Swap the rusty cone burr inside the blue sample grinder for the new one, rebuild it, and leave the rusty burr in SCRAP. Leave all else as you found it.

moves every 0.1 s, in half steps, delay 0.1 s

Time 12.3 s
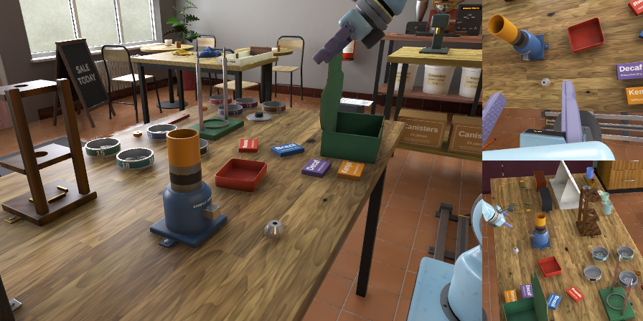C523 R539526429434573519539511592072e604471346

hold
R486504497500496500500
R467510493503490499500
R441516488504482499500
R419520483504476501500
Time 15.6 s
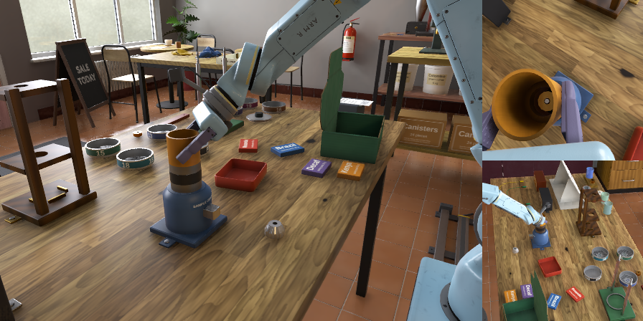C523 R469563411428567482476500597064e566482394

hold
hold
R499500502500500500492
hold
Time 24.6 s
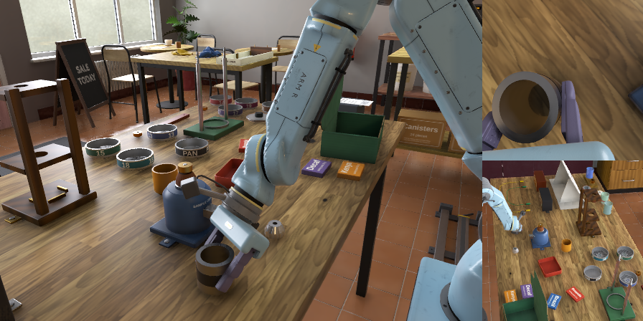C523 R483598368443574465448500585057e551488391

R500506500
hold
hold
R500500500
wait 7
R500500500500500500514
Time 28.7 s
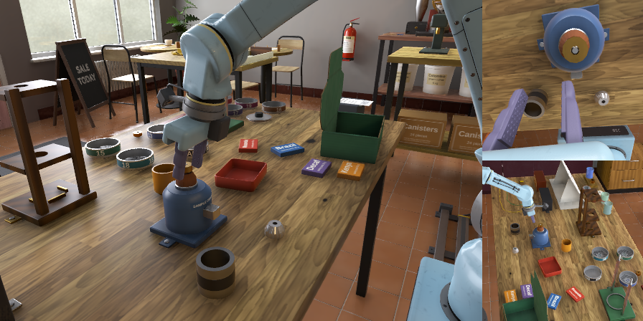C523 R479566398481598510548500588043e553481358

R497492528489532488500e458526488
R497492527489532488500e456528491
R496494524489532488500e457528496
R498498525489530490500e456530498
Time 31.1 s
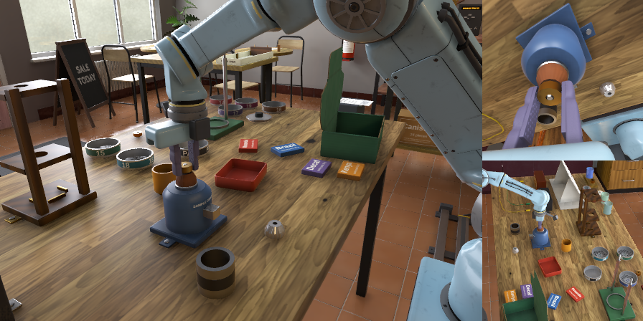C523 R476572408500600500573500569026e531496353

hold
hold
hold
R498502499500492500500
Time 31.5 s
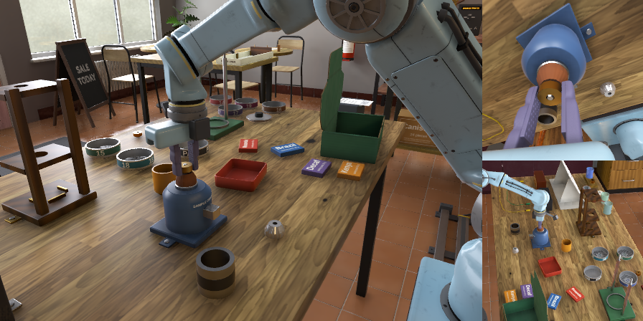C523 R476572408500600500573500569025e531496353

R497502501500480500500
R496500501500464500500
R493500502500448500500
R491500501500430500500
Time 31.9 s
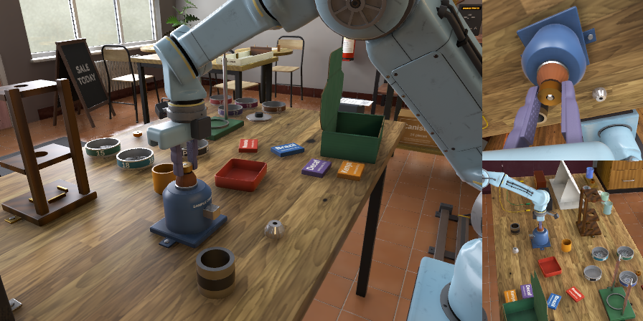C523 R476572408500600500558500582025e532495355

R489500501499414502500
R487500500499400502500
R486500497499390502500
R486500493499386502500
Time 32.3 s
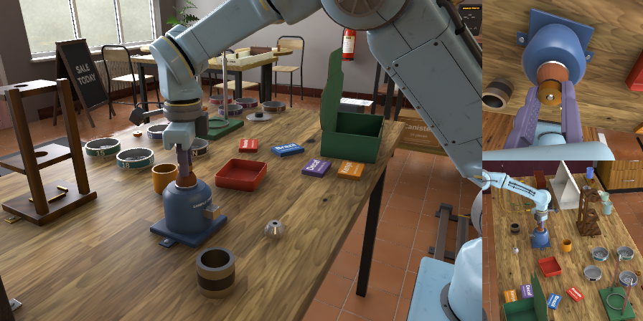C523 R474572409501600500495500600025e534494361

R487500489499384502500
R489500488499386502500
R491500484499386502500
R493498483499384502500
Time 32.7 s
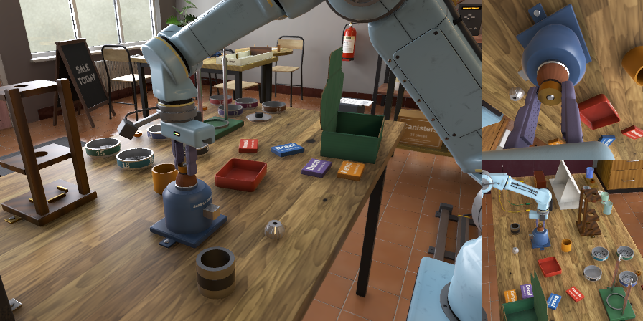C523 R471572408501600501422500562025e536492368

R496498480499386502500
R501498479499386502500
R503498480497386501500
R507498481497386501500
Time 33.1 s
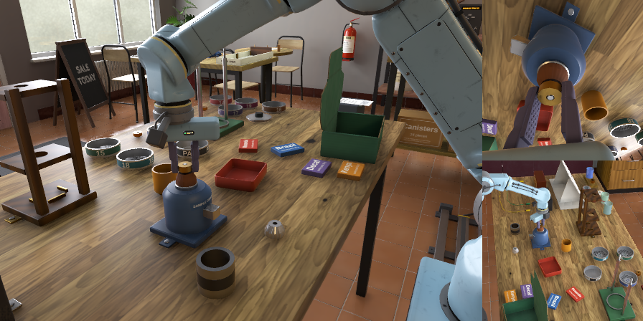C523 R470572406501600501402501482025e539491373

R510498482497386501500
R514498484499386502500
R515498486499388502500
R517498489497390501500
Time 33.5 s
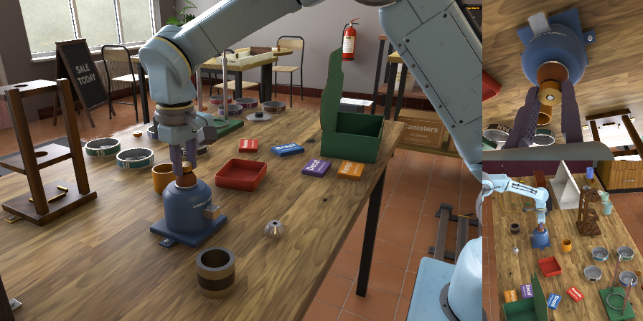C523 R472572403500600501449501414025e542489378

R518498491498390499500
R518498496498392499500
R517496500500392500500
R516496501500392500500
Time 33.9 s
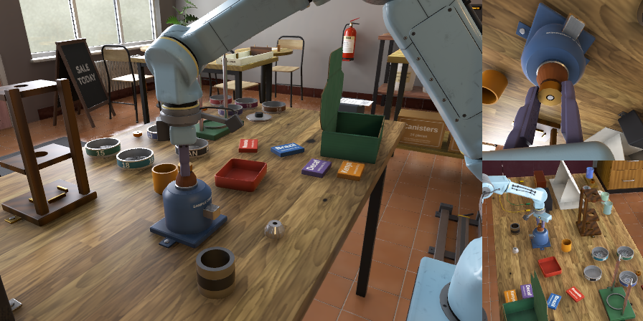C523 R474572403500600501528501404025e546488383

R515496505500392500500
R513496506499392502500
R512496508499392502500
R509496511499390502500
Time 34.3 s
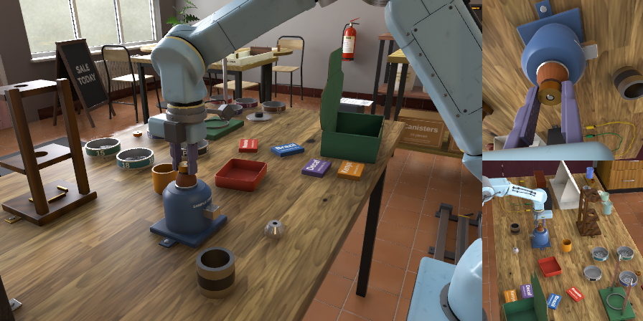C523 R476572404500600500589500454025e549488389

R504496512499390502500
R502496511501394503500
R501496511501402503500
R499496508499416502500
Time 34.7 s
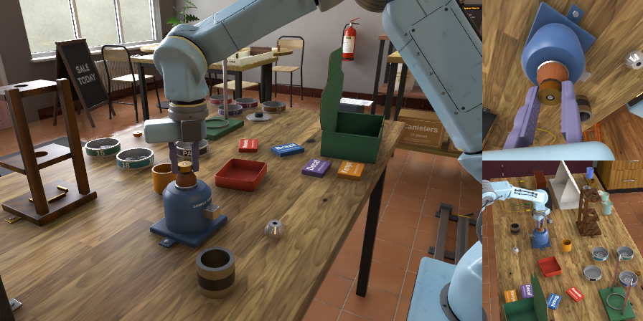C523 R476572406501600500595499531025e551490395

R498496506499436502500
R499496504499460502500
R499496502499480502500
hold
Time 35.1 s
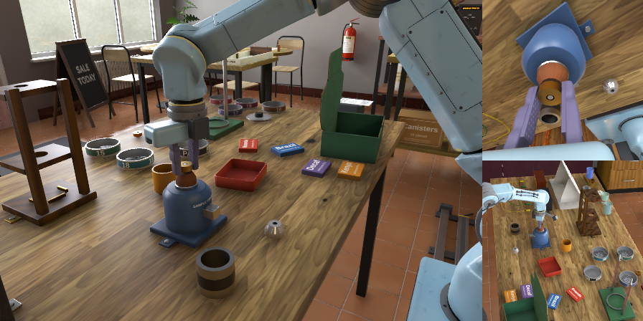C523 R476572408501600500575499566025e551492399

hold
R500500500500500500500
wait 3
R500500500500500500511
hold
hold
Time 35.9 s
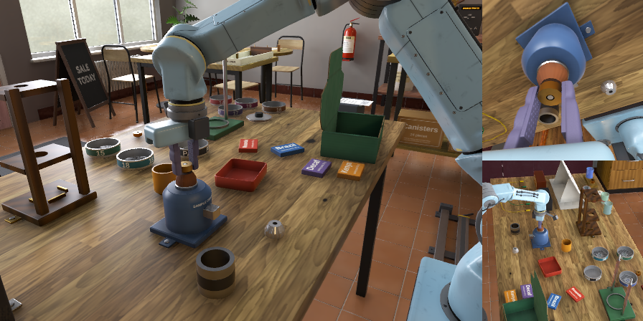C523 R476572408501600500574499567026e551492400

hold
hold
R504498499499512502500
R510496501499528502500
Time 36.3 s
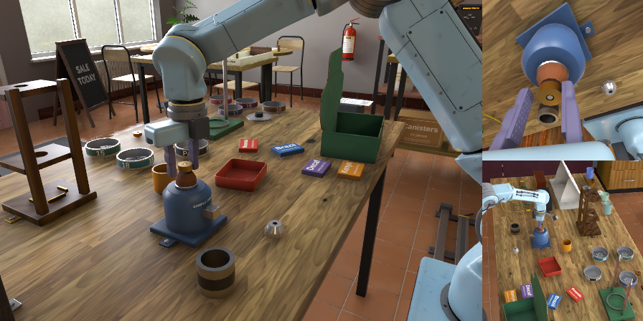C523 R476572408501600500574499567036e551492400

R511496498500552500500
R508500490500576500500
R505500487500590500500
R503500484498598499500
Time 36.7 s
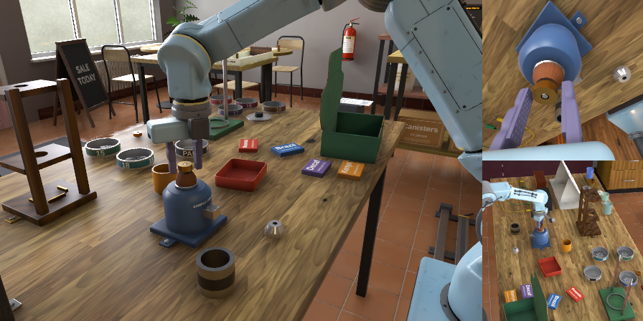C523 R478572407500600500594500535036e552489396

R499500485499604497500
R495500484501606498500
R493500485501608498500
R490500486500608500500
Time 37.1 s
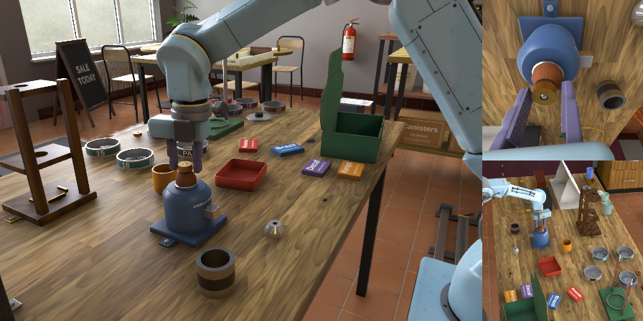C523 R478572404500600500592500460036e551488390

R487500489500608500500
R486500491501608498500
R483500494499608497500
R482500498498610499500
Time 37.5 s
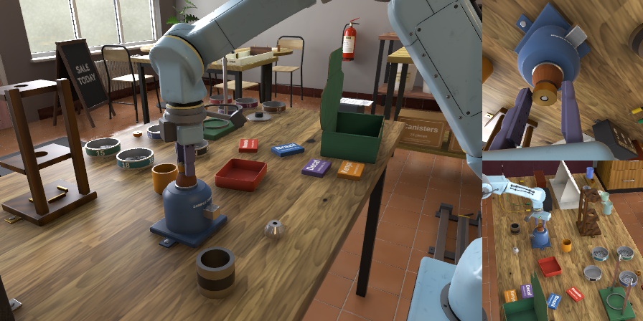C523 R475571401500600500535500406036e547487383

R482502502500612500500
R484502505501614498500
R485502507499614497500
R487500513498612499500
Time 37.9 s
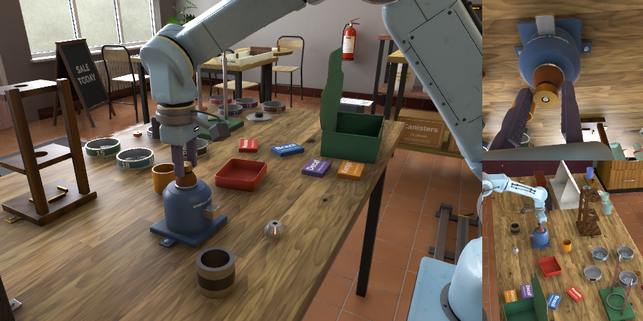C523 R472572401500600500453500412036e543489378

R491500514500612500500
R493500514501612498500
R497502516499612497500
R500500519498614499500
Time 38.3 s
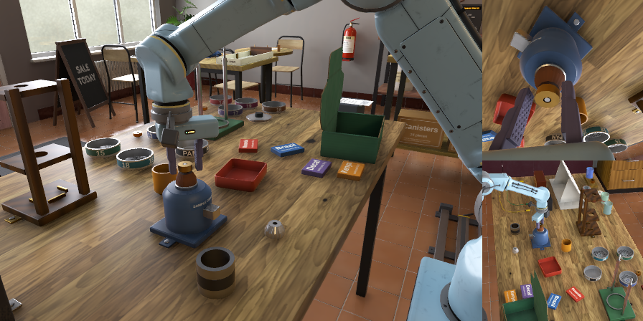C523 R469572404500600500403500476036e539491374

R504500518500614500500
R507502515501612498500
R511502512501612498500
R513500511500612500500
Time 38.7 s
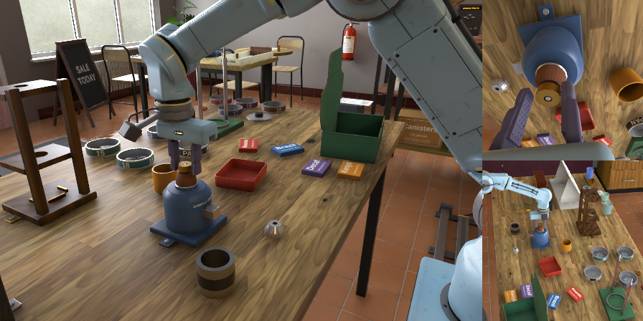C523 R470572408500600500418500557036e536493369

R514500507500614500500
R515500505498614499500
R516500501498614499500
R518500498500612500500
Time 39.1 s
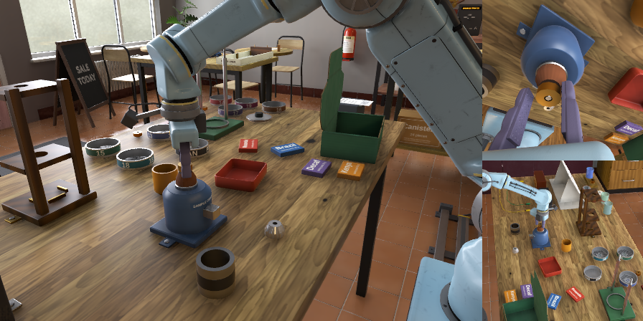C523 R473572409500600500489500599036e534493363

R513500492501606498500
R508500490501588498500
R503502491500566500500
R502502494500536500500
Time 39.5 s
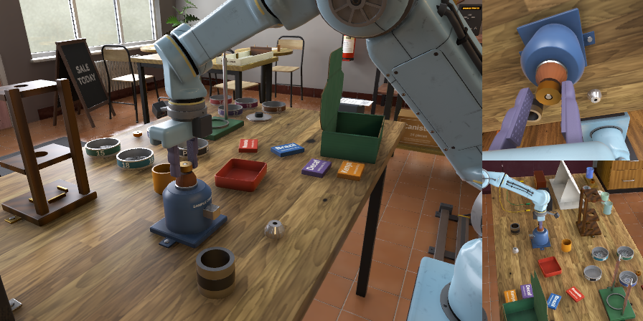C523 R476571408500600500561500579036e532495355

R499500496500516500481
R499500497
hold
hold
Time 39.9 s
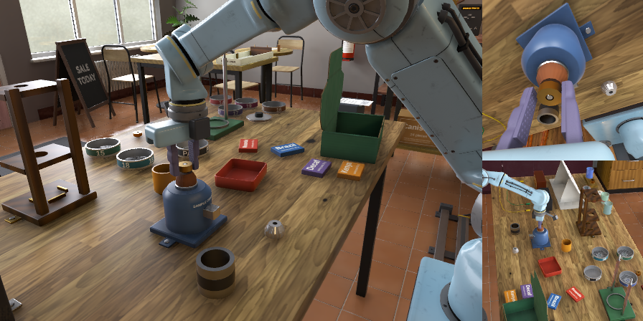C523 R476572408500600500575500566026e531496353

hold
hold
hold
hold
R498500499500480500500
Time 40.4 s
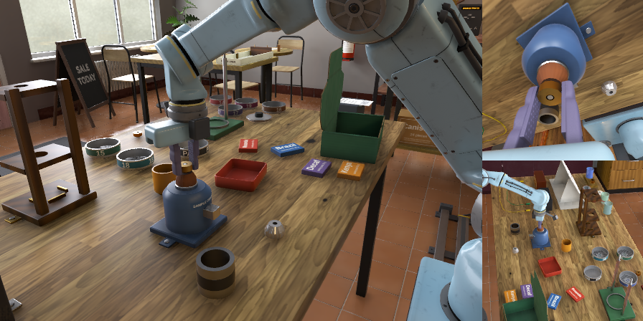C523 R476572408500600500575500566025e531496353

R496500501500458500500
R493500502500434500500
R490500503500412500500
R489500501500396500500
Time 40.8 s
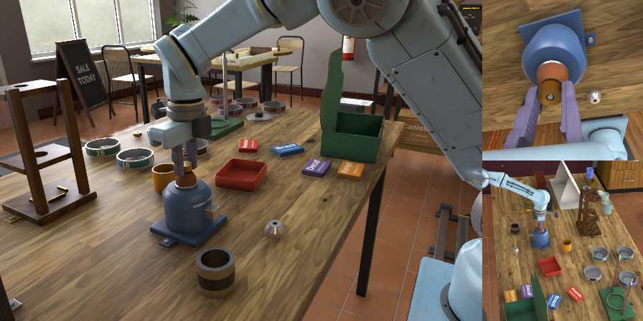C523 R475572408500600500546500589025e532495356

R487500500499388502500
R487498495499382502500
R486498493499380502500
R487498489499380502500
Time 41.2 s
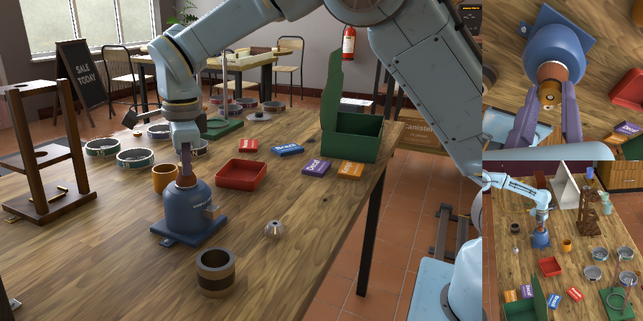C523 R473572409500600500466500594025e535493364

R490498486499380502500
R493498485499380502500
R496498482499380502500
R498498480499382502500
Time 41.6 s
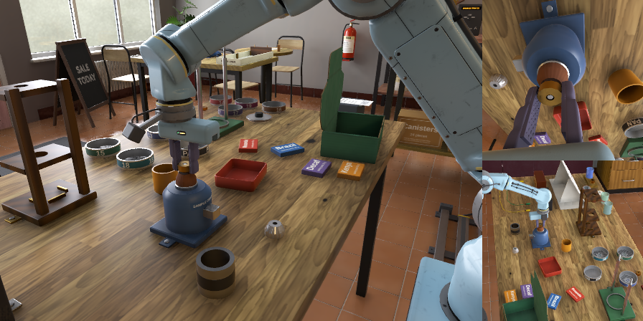C523 R471572407501600500406501534025e537492370

R503498480499382502500
R505498480499382502500
R508496482499384502500
R512496483499386502500
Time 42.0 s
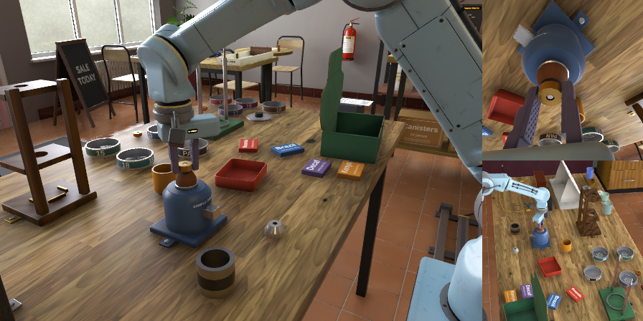C523 R470572404500600501414501450025e540490375

R513496486497386501500
R515496488498386499500
R516496491500386500500
R516496495500388500500
